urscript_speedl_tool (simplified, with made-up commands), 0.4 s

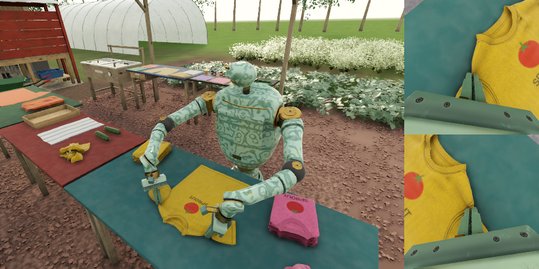R -227 769 744, 17 91 -37, -91 0 -41, 3. L 11 768 565, -43 90 5, 11 0 99, 3. Base. Camera 786, -1 48 88, 100 2 0

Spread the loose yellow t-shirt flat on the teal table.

right: speedl(in_tool([0.004, 0.000, -0.009, -0.01, -0.01, -0.01]), a=5)
right: rq_move(251)
left: speedl(in_tool([0.006, -0.001, -0.009, 0.00, -0.01, 0.02]), a=5)
left: rq_move(255)
set_base([0.000, 0.000, 0.000])
